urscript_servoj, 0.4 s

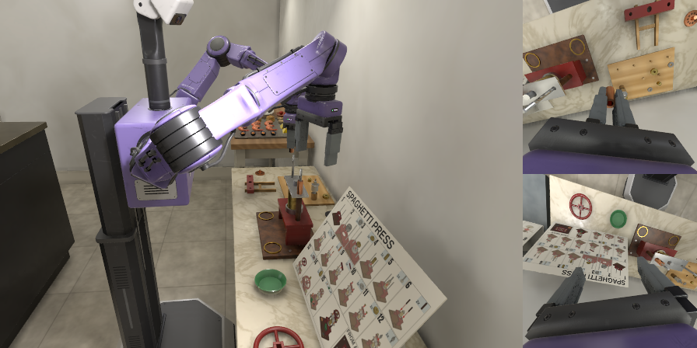R joints 148 59 61 99 -7 -137 65, 438 -312 412, 0 0 -100, -41 91 0, 94. L joints 147 25 37 102 -19 -80 38, 489 156 268, 0 1 -100, 45 89 1, 16. Torso joints 714. Base. Camera 229 -991 673, 12 90 -41, 99 -12 1
servoj([2.5815, 1.0335, 1.0573, 1.7333, -0.1286, -2.3951, 1.1399]) # right
rq_move(0) # right
servoj([2.5639, 0.4326, 0.6392, 1.7758, -0.3232, -1.4007, 0.6626]) # left
rq_move(212) # left
set_torso([0.714])
set_base([0.000, 0.000, 0.0000])

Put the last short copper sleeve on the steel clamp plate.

servoj([2.5807, 1.0346, 1.0577, 1.7335, -0.1296, -2.3943, 1.1390]) # right
servoj([2.5691, 0.2201, 0.7917, 1.6360, -0.1302, -1.5026, 0.7503]) # left
rq_move(255) # left
